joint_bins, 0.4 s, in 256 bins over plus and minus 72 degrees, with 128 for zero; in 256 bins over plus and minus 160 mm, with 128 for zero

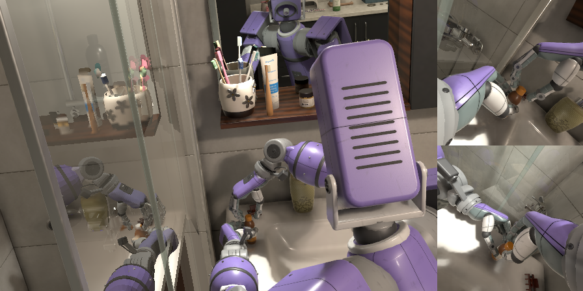R joints 90 37 -45 60 80 -72 -39, 653 -242 95, 0 0 -100, 66 75 0, 28, tips 15 25 124, 21 68 125, 4 68 126, -12 69 122. L joints 81 -9 -67 38 -137 1 -102, 657 -239 53, 12 -94 -33, -99 -10 -7, 25, tips 16 -25 124, 19 -65 125, 4 -65 125, -12 -60 121. Torso joints 416. Camera -292 635 938, 69 -58 -42, -68 -72 -12

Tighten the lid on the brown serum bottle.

129 128 128 127 128 128 128 67 128 130 128 128 126 128 128 126 128 128 126 128 128 128 128 128 128 128 128 27 128 128 128 128 128 128 128 128 128 128 128 128 128
